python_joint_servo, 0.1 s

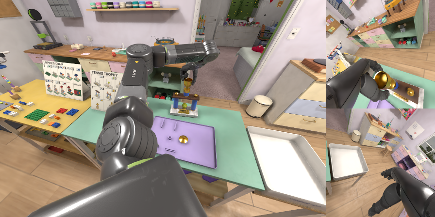R joints 97 50 -62 113 -107 100 -124, 457 -209 381, 0 0 -100, 100 0 0, 96, tips 15 -12 123, 21 106 124, 4 106 125, -13 107 122, -28 104 102. L joints 121 69 -120 83 66 -103 109, 431 591 262, 1 0 -100, 21 -98 0, 58, tips 15 -10 124, 24 -83 126, 6 -84 125, -10 -40 66, -21 -39 59. Torso joints 336. Base. Head 66 42. Camera 33 77 613, 29 67 -68, 91 -41 -1
right.servo_j([1.687, 0.875, -1.078, 1.970, -1.865, 1.751, -2.158])
right.gripper.move(0.096)
right.move_thumb(0.015, -0.012, 0.123)
right.move_index(0.021, 0.106, 0.124)
right.move_middle(0.004, 0.106, 0.125)
right.move_ring(-0.013, 0.107, 0.122)
right.move_little(-0.028, 0.104, 0.102)
left.servo_j([2.117, 1.203, -2.097, 1.444, 1.148, -1.800, 1.904])
left.gripper.move(0.058)
left.move_thumb(0.015, -0.010, 0.124)
left.move_index(0.024, -0.083, 0.126)
left.move_middle(0.006, -0.084, 0.125)
left.move_ring(-0.010, -0.040, 0.066)
left.move_little(-0.021, -0.039, 0.059)
torso.move(0.336)
base.move(0.000, 0.000, 0.000)
head.move(1.147, 0.738)

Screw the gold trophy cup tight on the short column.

right.servo_j([1.683, 0.876, -1.079, 1.972, -1.867, 1.748, -2.157])
left.servo_j([2.007, 1.031, -2.081, 1.130, 1.334, -1.970, 2.239])
left.gripper.move(0.059)
left.move_thumb(0.015, -0.011, 0.124)
left.move_index(0.024, -0.083, 0.125)
left.move_little(-0.021, -0.039, 0.060)
torso.move(0.337)
